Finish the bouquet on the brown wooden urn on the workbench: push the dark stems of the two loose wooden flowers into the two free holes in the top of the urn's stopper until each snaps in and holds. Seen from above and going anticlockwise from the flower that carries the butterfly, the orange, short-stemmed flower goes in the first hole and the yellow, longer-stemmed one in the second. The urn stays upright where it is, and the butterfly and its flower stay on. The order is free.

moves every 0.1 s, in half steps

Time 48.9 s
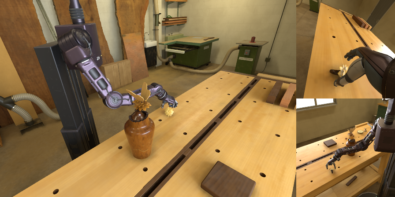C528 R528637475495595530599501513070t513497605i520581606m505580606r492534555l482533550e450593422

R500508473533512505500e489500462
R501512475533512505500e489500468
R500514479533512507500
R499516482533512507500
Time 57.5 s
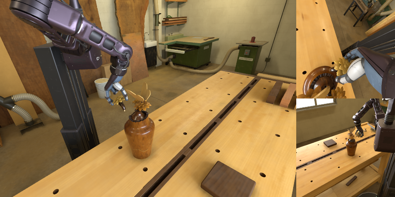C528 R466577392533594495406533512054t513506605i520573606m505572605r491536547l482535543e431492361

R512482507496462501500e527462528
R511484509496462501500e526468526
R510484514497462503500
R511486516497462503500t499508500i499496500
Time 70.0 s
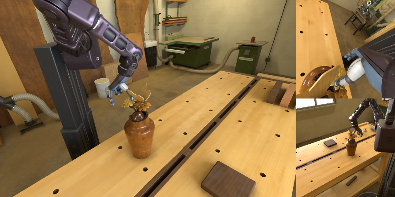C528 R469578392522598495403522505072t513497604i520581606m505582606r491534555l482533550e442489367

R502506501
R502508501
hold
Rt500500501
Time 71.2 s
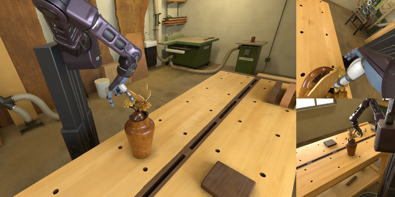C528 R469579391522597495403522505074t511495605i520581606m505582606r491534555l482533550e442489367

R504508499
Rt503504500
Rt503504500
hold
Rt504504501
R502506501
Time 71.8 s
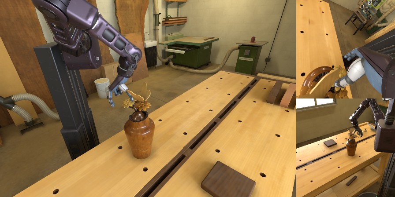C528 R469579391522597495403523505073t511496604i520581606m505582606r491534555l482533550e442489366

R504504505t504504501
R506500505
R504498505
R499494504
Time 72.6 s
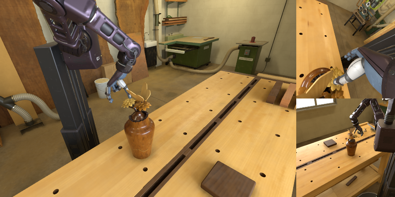C528 R467574392521598495402521505070t515499605i520581606m505582606r491534555l482533550e440485368

R493486506e492484509
Re498496501
hold
hold
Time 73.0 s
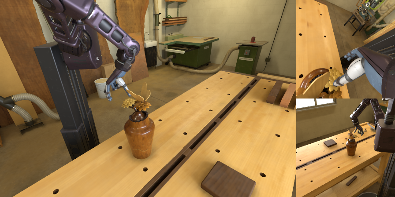C528 R467573392521598495402521505072t513497605i520581606m505582606r491534555l482533550e440482369

hold
hold
R498484507505502496500t499493498i500508499m500508500
R500466513510506493500
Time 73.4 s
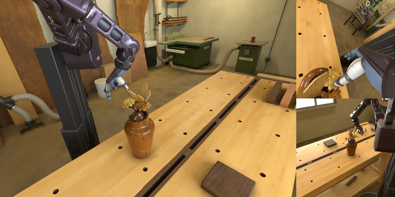C528 R467571393523597497403523506079t513494604i520586605m505586606r491534555l482533550e438482369

R499450517514510490500
R497442520517510487500t500497499e434494488
R498436523519512486500e433496490
R498436523519512486500e435500492
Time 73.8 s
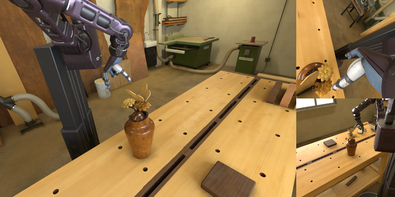C528 R467558397532594507406530518081t513490603i520588605m505590606r491534555l482533550e425481366

R500446521518510489500e448502492
R501460516514508492500
R503478510507504496500
hold
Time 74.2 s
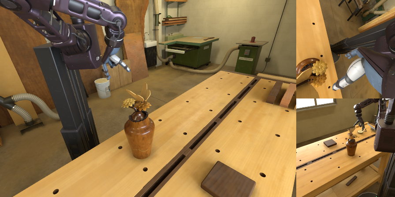C528 R467551400537592513409534524081t513490603i520588605m505590606r491534555l482533550e417481365

hold
hold
hold
hold
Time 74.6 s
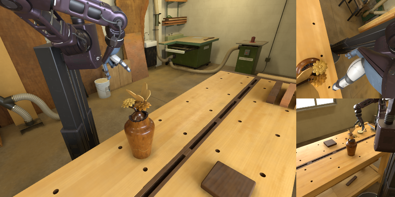C528 R467551400537592513409533524081t513490603i520588605m505590606r491534555l482533550e417481365

hold
hold
hold
hold
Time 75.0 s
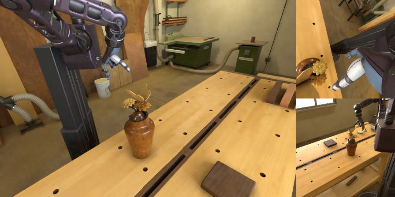C528 R467551400537592513409534524081t513490603i520588605m505590606r491534555l482533550e417481365

hold
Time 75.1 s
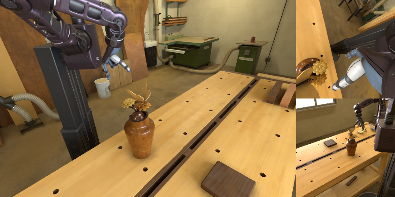C528 R467551400537592513409533524081t513490603i520588605m505590606r491534555l482533550e417481365

hold
hold
hold
hold
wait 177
done
